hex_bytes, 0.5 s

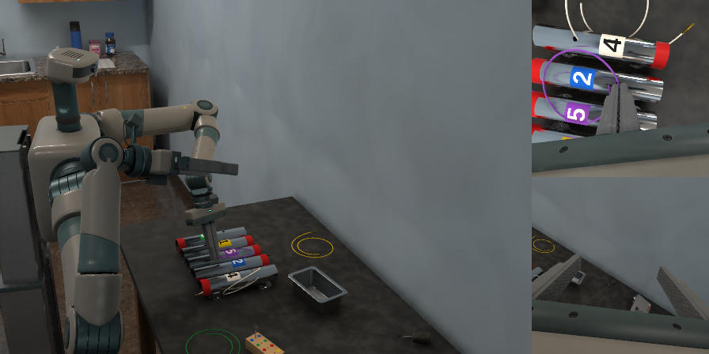R -99 510 1193, 84 29 47, 55 -36 -75, 128. L -145 991 1616, 21 94 -27, -76 -2 -65, 1. Base. Camera 1085, 1 40 92, 100 -2 0

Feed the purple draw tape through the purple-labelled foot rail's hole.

80080080080080080000069A7AA8137959DEB97FF4800800800
